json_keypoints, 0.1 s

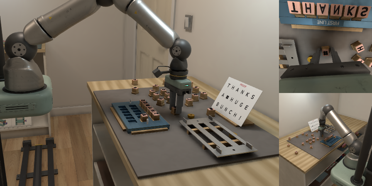R 583 -257 30, -1 0 -100, -14 99 0, 34. Base. Camera 140 -1156 411, 30 90 -31, 95 -30 3
{"arm": {"points": [583.6, -257.1, 150.3, 586.5, -283.9, 30.3, 579.0, -230.4, 30.3]}, "base": [0.0, 0.0, 0.000]}

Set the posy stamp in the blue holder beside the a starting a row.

{"arm": {"points": [582.9, -257.9, 150.5, 584.2, -267.1, 30.4, 581.4, -247.3, 30.5]}, "base": [0.0, 0.1, 0.000]}
